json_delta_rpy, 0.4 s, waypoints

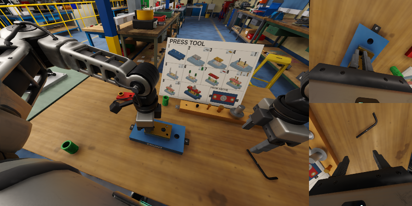R 360 -220 94, 0 0 -100, -100 -5 0, 72. L 302 115 67, 0 0 -100, 95 31 0, 11. Base. Head 19 46. Camera 116 26 408, 66 22 -72, 32 -95 0

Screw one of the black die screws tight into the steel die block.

{"right": {"position": {"x": -0.5, "y": 0.5, "z": -0.3}, "rotation": {"roll": 0.2, "pitch": -0.3, "yaw": -0.1}}, "left": {"position": {"x": 0.4, "y": 1.3, "z": 0.6}, "rotation": {"roll": 0.1, "pitch": 0.0, "yaw": -56.7}, "grip": 0.00}, "head": {"pan": 0.1, "tilt": -0.1}}
